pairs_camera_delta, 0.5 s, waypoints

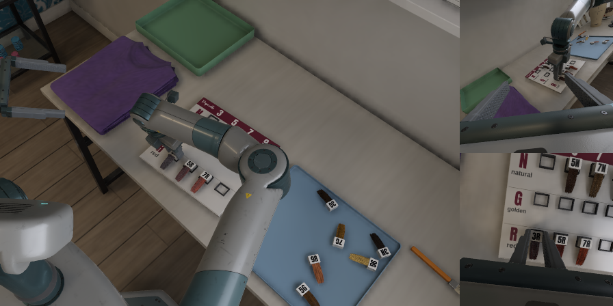R -162 -5 1261, 13 37 92, 79 52 -32, 27. L -435 -160 1095, 92 4 40, 14 90 -41, 128. Base. Camera 1103, 2 -54 -84

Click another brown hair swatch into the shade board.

R: position x=+0 y=+4 z=+6 grip=-27 | L: position x=+0 y=+0 z=+0 rotation rx=+0.1 ry=+0.0 rz=+0.0 | base forward=+0 left=+0 turn_left=+0.0
